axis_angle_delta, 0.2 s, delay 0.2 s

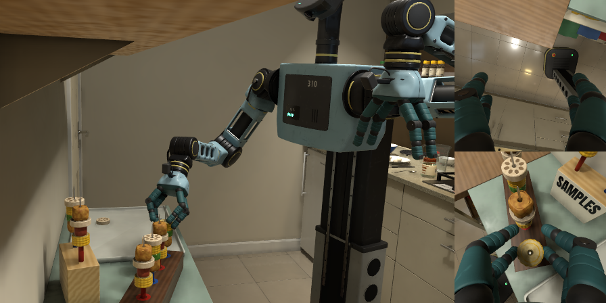R 499 -76 152, 45 45 -77, 71 -71 0, 29, tips 19 -23 131, 19 23 131, -19 24 131, -19 -24 131. L 272 434 427, 0 0 -100, 0 -100 0, 112, tips 19 66 131, 19 -66 131, -19 -66 131, -19 66 131. Base. Camera 937 972 548, -50 -85 -18, -86 50 4

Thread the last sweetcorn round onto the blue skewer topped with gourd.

right position: 0.0 0.0 0.0; gripper: 5.6; thumb: 0.0 -1.5 0.0; index: 0.0 1.5 0.0; middle: 0.0 0.7 -0.1; ring: 0.0 -0.7 -0.1
left position: 0.0 0.0 0.0
base: 0.0 0.0 0.0
